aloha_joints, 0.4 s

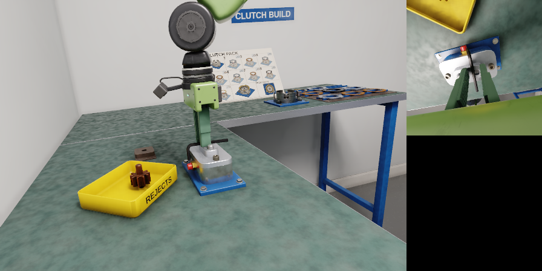R joints 0 44 87 0 49 -21, 951 6 67, 0 0 -100, 37 -93 0, 24. Torso joints 595. Base. Camera 886 571 260, 11 -95 -29, -99 -9 -8
[-0.007, 0.772, 1.518, -0.003, 0.854, -0.366, 0.23, 0.595, 0.000, 0.000, 0.000]

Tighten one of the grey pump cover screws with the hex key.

[-0.019, 0.804, 1.444, -0.002, 0.895, -0.323, 0.23, 0.595, 0.000, 0.000, 0.000]
